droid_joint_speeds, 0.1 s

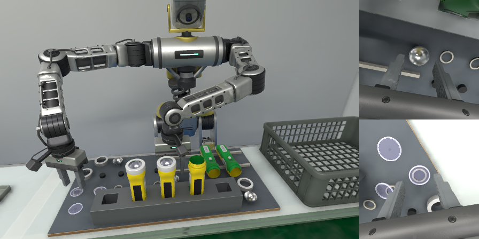R joints 92 69 -118 89 91 -64 40, 422 -426 56, 0 1 -100, -34 -94 -1, 48. L joints 80 -7 -101 69 -95 77 -103, 418 -103 68, 0 0 -100, 0 -100 0, 47. Torso joints 463. Base. Camera 957 -138 520, -89 10 -44, 12 99 -2

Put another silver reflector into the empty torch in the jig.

[0.00, 0.00, 0.00, -0.01, 0.00, 0.00, 0.00, 0.57, -0.11, -0.04, -0.07, -0.11, -0.06, -0.09, -0.04, 0.57, 0.000, 0.000, 0.000, 0.00]
